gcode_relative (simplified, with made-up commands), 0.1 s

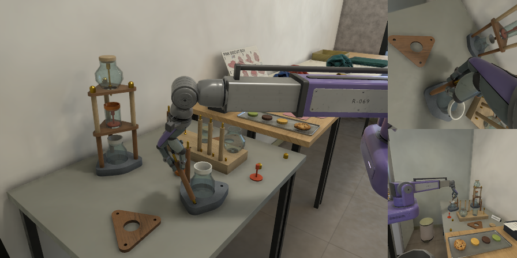R 659 256 146, -40 -5 -92, 91 -17 -38, 9, tips 16 36 121, 23 59 122, 6 60 122, -8 29 64, -17 31 57. Base. Camera 355 941 587, 32 -86 -40, -93 -36 2

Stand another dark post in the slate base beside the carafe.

G91 G1 X-4.9 Y-0.3 Z1.6 A-0.1 B-1.8 C0.0 S0.0
